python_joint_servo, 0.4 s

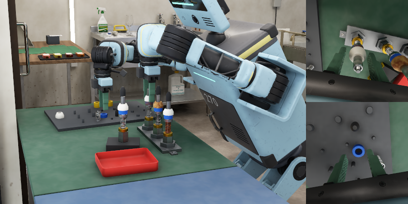R joints 121 60 -84 113 -87 96 -130, 472 -301 60, -1 0 -100, -4 100 0, 41. L joints 146 -3 -92 100 114 -83 100, 348 -98 135, 0 1 -100, 1 100 1, 46. Torso joints 351. Base. Camera 882 1385 531, -34 -91 -25, -94 35 1
right.servo_j([2.118, 1.053, -1.467, 1.970, -1.517, 1.675, -2.264])
right.gripper.move(0.041)
left.servo_j([2.543, -0.046, -1.612, 1.737, 1.990, -1.453, 1.740])
left.gripper.move(0.046)
torso.move(0.351)
base.move(0.000, 0.000, 0.000)

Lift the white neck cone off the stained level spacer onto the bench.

right.servo_j([2.118, 1.054, -1.467, 1.971, -1.520, 1.674, -2.264])
left.servo_j([2.540, -0.043, -1.610, 1.736, 1.992, -1.452, 1.738])
left.gripper.move(0.008)
